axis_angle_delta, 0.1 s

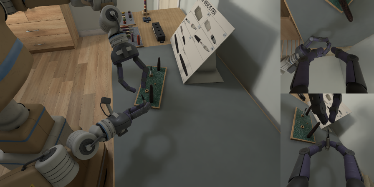R 578 -29 113, 66 72 -20, 65 -42 64, 7, tips 0 -11 146, 0 13 146. L 555 12 164, 38 -57 -73, 89 43 12, 19, tips 0 18 146, 0 -18 147. Base. Camera 601 -396 560, -7 69 -72, 100 5 -5

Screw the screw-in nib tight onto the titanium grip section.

right position: 0.0 0.0 0.0; gripper: 0.0; thumb: 0.0 2.1 -1.1; index: 0.0 -2.9 -1.6
left position: 0.5 -0.8 -1.3; rotation: 0.09 -0.83 0.54 0.1; gripper: 1.9; thumb: 0.0 0.0 -0.1; index: 0.0 0.0 0.0
base: 0.0 0.0 0.0
